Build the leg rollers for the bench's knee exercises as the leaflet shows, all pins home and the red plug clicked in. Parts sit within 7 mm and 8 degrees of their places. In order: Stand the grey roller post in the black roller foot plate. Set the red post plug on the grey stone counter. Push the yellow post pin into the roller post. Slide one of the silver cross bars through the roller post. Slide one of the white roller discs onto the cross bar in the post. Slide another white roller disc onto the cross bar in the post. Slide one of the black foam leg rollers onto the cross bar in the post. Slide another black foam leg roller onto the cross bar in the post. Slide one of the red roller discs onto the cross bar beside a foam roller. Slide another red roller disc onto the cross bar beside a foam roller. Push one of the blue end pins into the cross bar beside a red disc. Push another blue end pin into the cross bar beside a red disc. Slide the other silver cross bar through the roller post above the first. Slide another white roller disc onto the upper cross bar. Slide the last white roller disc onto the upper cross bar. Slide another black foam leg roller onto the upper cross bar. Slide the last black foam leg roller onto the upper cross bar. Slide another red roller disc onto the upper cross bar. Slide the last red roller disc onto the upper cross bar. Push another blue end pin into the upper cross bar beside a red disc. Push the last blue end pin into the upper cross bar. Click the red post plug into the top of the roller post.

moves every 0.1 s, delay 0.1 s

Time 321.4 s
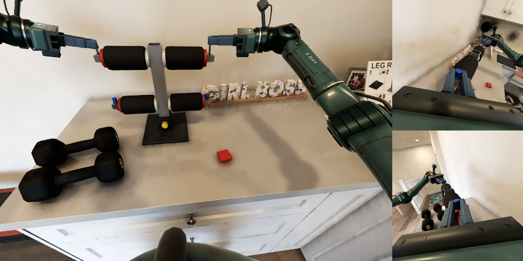C540 R509525389401502516516498599014e582551313 L426527380583526550552500414013e393546286 E493540

hold
L499501501
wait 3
R499498501
R499493501
R501493500
R502497500
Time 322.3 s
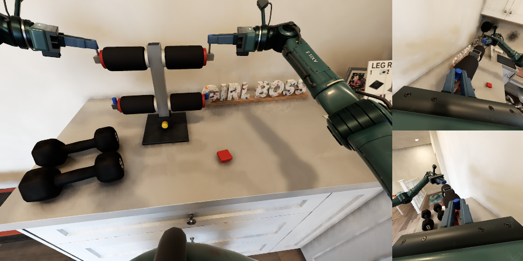C540 R508524389401503516516498599014e581550313 L426528380582526550552500415013e393546286 E493540

R502502500
R501505500
R500507500
R500507500
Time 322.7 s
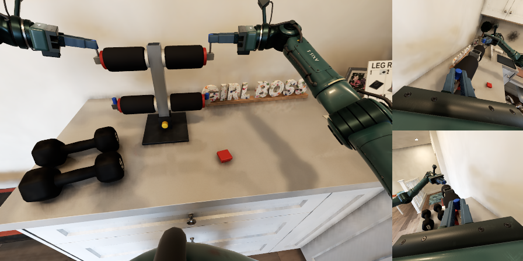C540 R509524389401503516516498599014e582550313 L426528380582526550552500414013e393546286 E493540

R500505500
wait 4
R501500500
R502500500
hold
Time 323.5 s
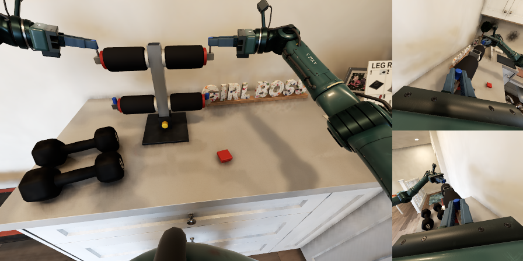C540 R509526389401503516516498599014e582551312 L426528380583526550552500414013e393546286 E493540

hold
hold
R501501500 L500501500
R501503500 L500503499501500500500
R500505500500500499500 L500505499
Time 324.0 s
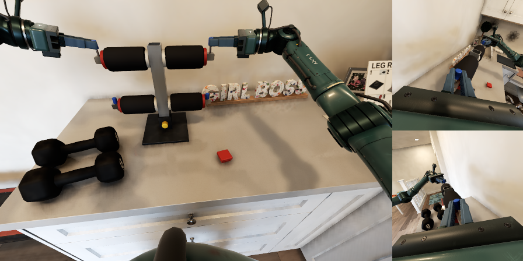C540 R509526389401503516516498599014e582551312 L426528380583526550552500414013e393546286 E493540

R500506501 L500506500
R500506500 L500506500
R500507500 L500506500
R500506500 L500506499
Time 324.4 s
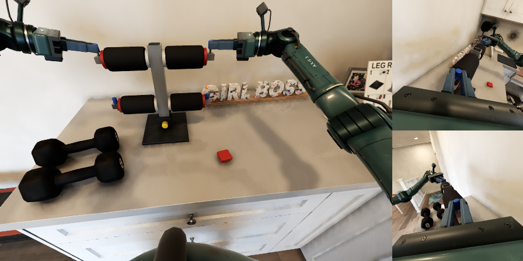C540 R509529389401504516516498599014e582552312 L426531380583526550552501414013e392548285 E493540

R500506500 L500506499
R500506500 L500506500
R500504500 L500504500
R500503500 L500503500
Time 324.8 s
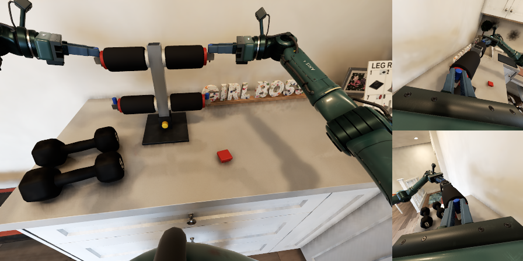C540 R509531389401504516516498599014e582554312 L426533380583526550552500415013e392550285 E493540

hold
hold
hold
R501500500500500500516 L501501500500501501516
hold
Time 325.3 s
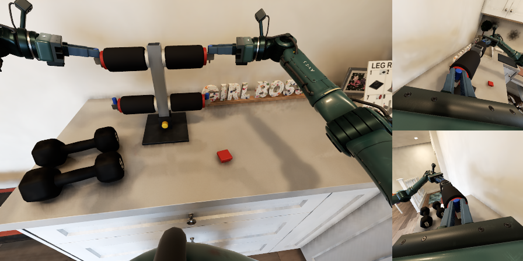C540 R509532389401504516516498599014e582554312 L426533380583526550552501414014e392550285 E493540

L501500500500500500500
hold
R506500499 L497499499
R518499497 L491497495
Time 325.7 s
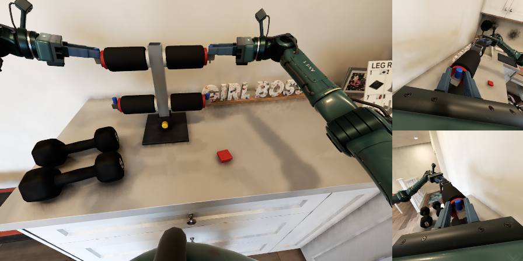C540 R509532389401504516516498599030e582554312 L426533380583526550552501414029e392550285 E493540

R529499495499501500500 L486495491
R533500494498501500500 L483494489
R528505492493504500524 L482494489
R515514489482510499500 L482494489
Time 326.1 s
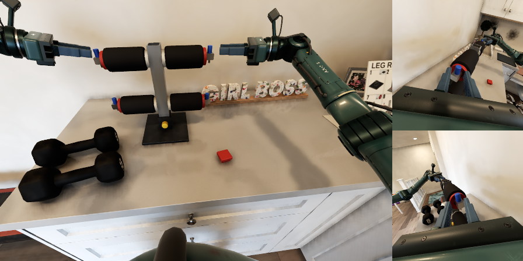C540 R519532387402504517517499599030e589555309 L421532377583526550552501414029e389549282 E493540

R504523486472515498500 L486498488498498501500
R501528483466518498500 L492504484493493503500
R501531481463519498500 L498511480489488505500
R501532480463520498500 L503516477486485507500
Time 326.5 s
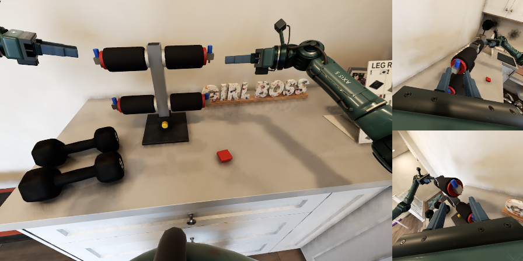C540 R523540382407516532536533588054e603557299 L415531371580530552555498417029e384550277 E493540

R501532480463520498500 L505519475485484507500
R501532479462520498500 L506520474484483507500
R501532478461520498500 L506520473483482508500
R501532477461521497500e504479498 L506519472482482508500
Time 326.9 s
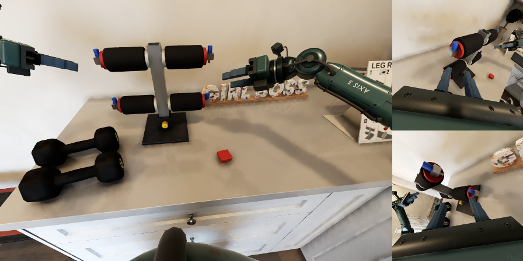C540 R523554373419540542557568546054e613549292 L417538361562549561574489434029e375550264 E493540

R501533476462521497500 L505519471482482508500
R501532476462521498500 L505519470483482508500
R500532475461521498500 L505519470483481508500
R500531474461520497500 L506520470482481508500
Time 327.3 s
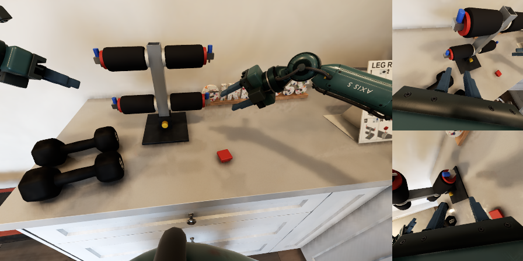C540 R524567363433565535565575485054e614542292 L419546349538571559590486459029e371546257 E493540

R499531473462520497500 L505519470482481508500
R499530473463520498500 L505518470483482508500
R500528474463520498500 L505516471484483507500
R499527475465519498500 L505514474485485506500
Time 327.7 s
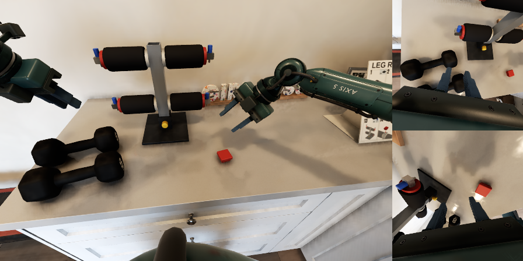C540 R524581352443581512555548432054e611541295 L421554336514587547599490489029e372543259 E493540

R499524478469517498500e493501507 L504512478488488505500
R498520480473514498500e494502505 L504510482490490504500e503495509
R499512486481510498500 L502507487493493503500e502494505
R499507493491505499500 L501503494e501496503
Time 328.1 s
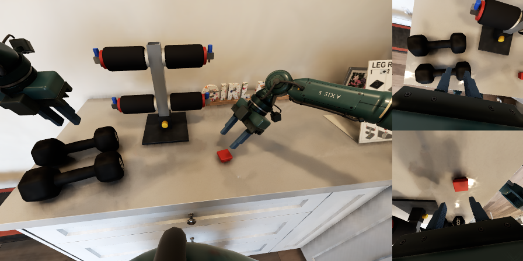C540 R523591342446583487535508407054e608543298 L423560326499595531600498509029e374541263 E493540

R500502498 L500501498499499501500e501499501
L500500500e501499501
Le500500500
hold
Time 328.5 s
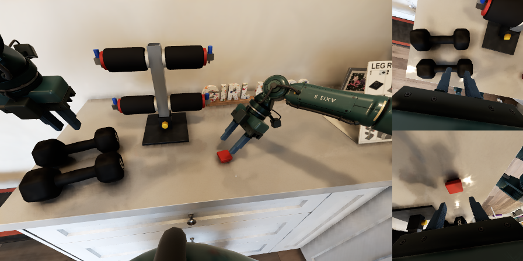C540 R523593340446582482531500405054e607544298 L423561325496596529599500512029e374541264 E493540

hold
R497511500
R494522499499499500500
R495526499499499500500
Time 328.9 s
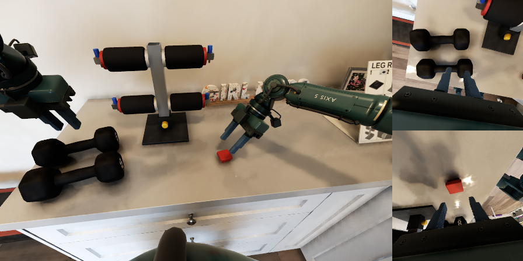C540 R522596340446582482532500405054e606546299 L423560325496596529599500512029e374540264 E493540

R498522500
R500517500
R500513500
hold
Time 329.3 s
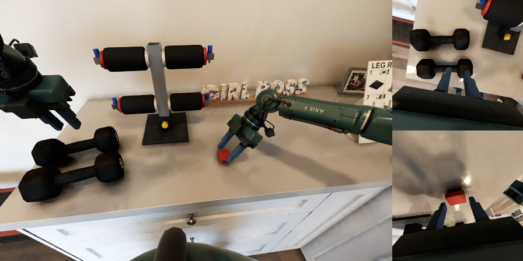C540 R521604340446582481532500405054e605549299 L423560325496596529599500512029e374540264 E493540

R500502500
hold
R500500500500500500460
R500500500500500500460
R500500500500500500460
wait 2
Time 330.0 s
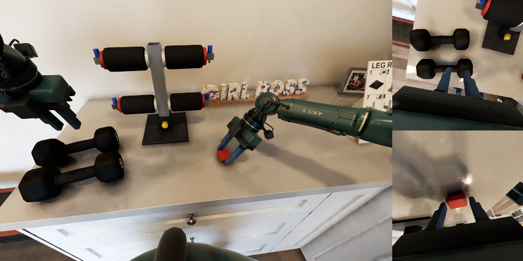C540 R521605340446582481532500405054e605549299 L423560325496596529599500512029e374540264 E493540

R500500500500500500460
R500500500500500500460
R500500500500500500490
R500500500500500500490
R500500500500500500490
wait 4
R500485500
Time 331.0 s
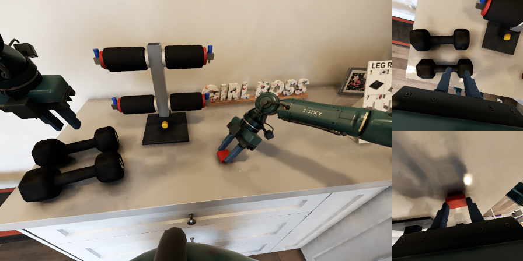C540 R521605340446582481532500405041e605549299 L423560325496596529599500512029e374540264 E493540

R502468501500501500500
R509456503500505500500
R517452505500509500500
R525449507500514500500
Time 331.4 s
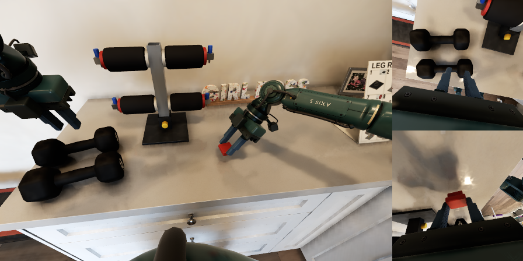C540 R523594341445582483529500404041e607545298 L423560325496596529599500512029e374540264 E493540

R530447509500517501500
R533447510500518501500
R534447510500518500500
R534447510500518500500
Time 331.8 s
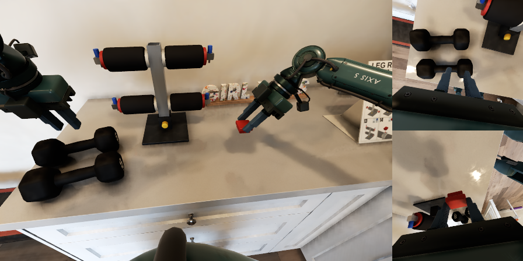C540 R535572344442582496507500400041e615538290 L423560325496596529599500512029e374540264 E493540

R534446510500518500500e509482485
R534447510500518500500
R533448510499517500500
R534448510499517500500
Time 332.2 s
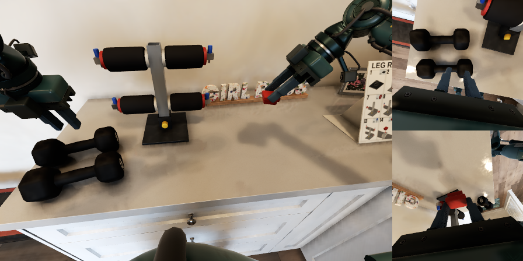C540 R550549349444582512480500402041e619530283 L423560325496596529599500512029e374540264 E493540

R534447510500518500500
R533449509501518500500
R531453508500517500500
R526461507500513500500
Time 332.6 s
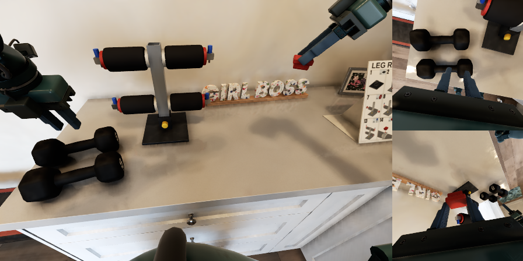C540 R564527353448582526455500411041e619524282 L423560325496596529599500512029e374540264 E493540

R520470505500510500500
R510484503
R504495501500502499500
hold
